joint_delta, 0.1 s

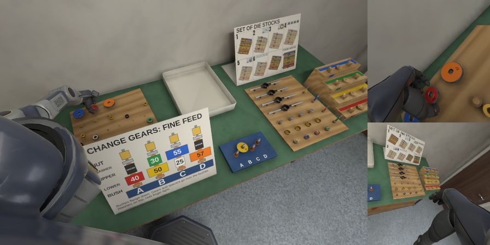R joints 79 80 -45 102 77 -100 13, 432 -400 451, 0 0 -100, 100 0 0, 96, tips 15 -12 123, 21 106 124, 4 106 125, -13 107 122, -28 104 102. L joints 76 65 -107 33 100 -23 -15, 445 681 32, 0 0 -100, -84 -55 0, 32, tips 15 -14 124, 15 -79 126, 7 -43 74, -10 -40 66, -21 -39 59. Torso joints 740. Base. Head 24 56. Camera 98 29 739, 52 23 -83, 40 -92 0

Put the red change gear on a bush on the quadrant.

L497496504494501502494501t500501500i500499500m500500500r500500500l500500499 B500500500
